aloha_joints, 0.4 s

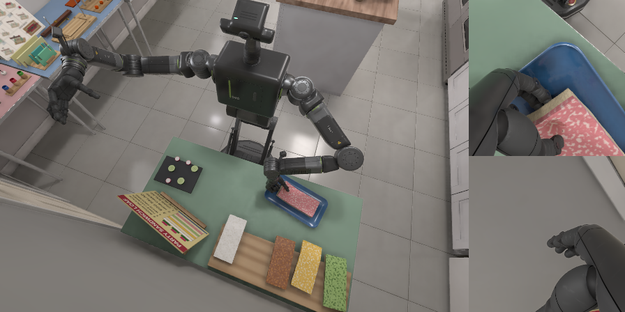R joints 69 73 -18 94 -80 59 -107, 478 -380 1473, 43 88 -17, 90 -43 5, 96, tips 15 -12 123, 21 106 124, 4 106 125, -13 107 122, -28 104 102. L joints 66 56 -98 123 -126 89 151, 305 305 896, 17 78 -60, 12 59 80, 33, tips 15 -23 124, 24 -71 125, 7 -71 126, -9 -40 66, -21 -40 60. Torso joints 389. Base. Camera 686 210 1993, -38 -17 -91, -36 93 -2
[1.151, 0.969, -1.714, 2.143, -2.194, 1.545, 2.640, 0.34, 0.015, -0.023, 0.124, 0.024, -0.071, 0.125, 0.007, -0.071, 0.126, -0.009, -0.040, 0.066, -0.021, -0.040, 0.060, 1.198, 1.278, -0.308, 1.637, -1.403, 1.032, -1.875, 1.00, 0.015, -0.012, 0.123, 0.021, 0.106, 0.124, 0.004, 0.106, 0.125, -0.013, 0.107, 0.122, -0.028, 0.104, 0.102, 0.389, 0.000, 0.000, 0.000]

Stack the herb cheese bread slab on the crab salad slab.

[1.152, 0.941, -1.707, 2.155, -2.187, 1.571, 2.670, 0.34, 0.015, -0.023, 0.124, 0.024, -0.071, 0.125, 0.007, -0.071, 0.126, -0.009, -0.040, 0.065, -0.021, -0.040, 0.060, 1.197, 1.278, -0.308, 1.637, -1.403, 1.032, -1.875, 1.00, 0.015, -0.012, 0.123, 0.021, 0.106, 0.124, 0.004, 0.106, 0.125, -0.013, 0.107, 0.122, -0.028, 0.104, 0.102, 0.389, 0.000, 0.000, 0.000]
